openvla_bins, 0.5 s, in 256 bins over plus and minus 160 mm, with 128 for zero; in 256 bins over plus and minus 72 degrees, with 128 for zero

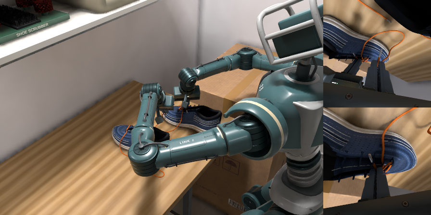R 109 -10 1435, 2 54 84, -100 7 -2, 2. L 15 12 1313, 24 33 91, -96 -4 27, 3. Base. Camera 919, -3 -82 -57

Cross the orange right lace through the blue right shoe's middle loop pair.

130 133 122 106 133 131 0 128 128 128 128 128 128 0 128 128 128
